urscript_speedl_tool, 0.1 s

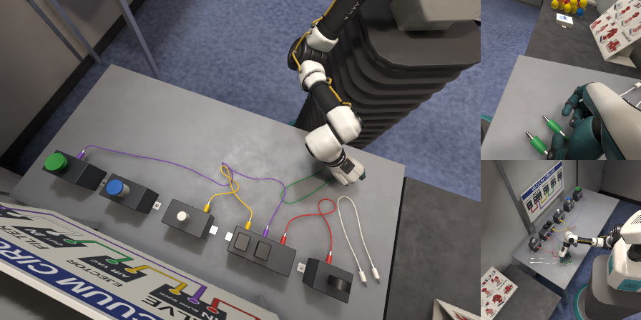R 341 680 227, 23 94 25, 76 -1 -65, 16, tips 17 25 106, 17 69 108, 7 44 74, -10 40 66, -22 39 60. Base. Camera 718, 0 94 35, 100 0 0

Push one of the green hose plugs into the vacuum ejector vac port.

speedl(in_tool([-0.032, 0.035, 0.072, 0.13, 0.01, -0.45]), a=5)
rq_move(212)
set_thumb([0.000, 0.000, 0.000])
set_index([0.000, 0.000, 0.000])
set_middle([0.000, 0.000, 0.000])
set_ring([0.000, 0.000, 0.000])
set_little([0.000, 0.000, 0.000])
set_base([0.000, 0.000, 0.00])
